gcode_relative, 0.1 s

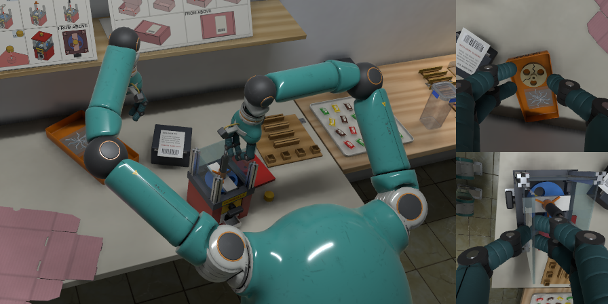R 371 86 293, 15 4 -99, 96 24 15, 0, tips 0 -8 145, 12 7 146, -12 6 146. L 578 325 292, 0 0 -100, -21 98 0, 31, tips 0 25 145, 12 -24 147, -12 -24 146. Base. Camera -531 587 1318, 63 -33 -70, -36 -93 12

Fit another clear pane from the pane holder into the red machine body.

T1 G91 G1 X0.0 Y0.0 Z-2.0
T2 G91 G1 X0.0 Y0.0 Z0.0 A0.0 B0.0 C0.0 S31.5
